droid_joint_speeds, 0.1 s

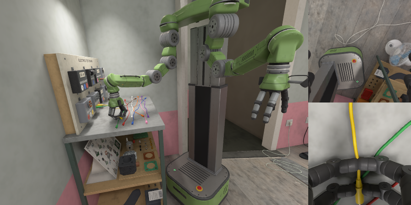R joints 4 6 40 52 44 -125 -147, 543 -232 853, -4 0 -100, -99 -12 4, 0, tips 18 -6 130, 18 3 130, -18 9 129, -18 -11 129. L joints 61 -42 88 69 114 155 -135, 240 479 983, 0 -1 -100, 99 -14 0, 126, tips 18 74 147, 18 -74 147, -18 -74 147, -18 74 147. Torso joints 767. Base. Camera 876 598 1199, -58 -76 -28, -78 62 -7

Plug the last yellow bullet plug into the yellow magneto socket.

[0.00, -0.08, 0.24, 0.02, 0.18, -0.29, 0.18, 1.00, 0.000, 0.000, 0.000, 0.000, 0.000, 0.000, 0.000, 0.000, 0.000, 0.000, 0.000, 0.000, 0.00, 0.00, 0.00, 0.00, 0.00, 0.00, 0.00, 0.00, 0.000, 0.000, 0.000, 0.000, 0.000, 0.000, 0.000, 0.000, 0.000, 0.000, 0.000, 0.000, -0.001, 0.000, 0.000, 0.00]
